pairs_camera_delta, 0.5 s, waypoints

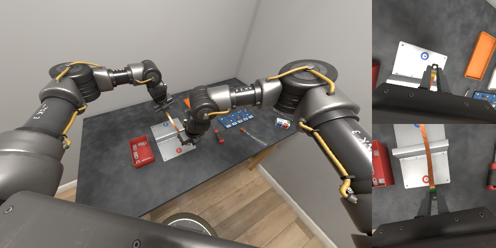R 10 86 603, -14 46 88, 86 -39 34, 14. L -119 -72 747, 7 42 90, 84 -52 18, 14. Base. Camera 631, 0 -68 -74

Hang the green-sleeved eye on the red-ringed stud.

R: position x=+1 y=+0 z=-1 grip=-14 | L: position x=+0 y=+0 z=+0 grip=-14 | base forward=+40 left=+3 turn_left=+7.8
